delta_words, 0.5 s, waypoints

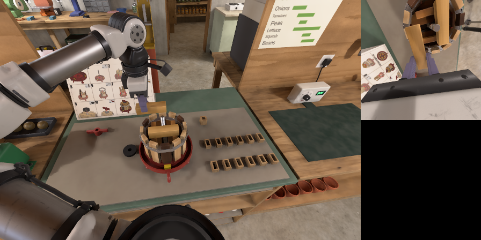R -122 330 390, -1 100 1, 14 1 -99, 27. Base. Camera 1469, 0 72 70, 100 0 0

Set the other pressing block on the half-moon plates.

R right 38 down 28 near 12 tipaway 0 close 11 B500500500
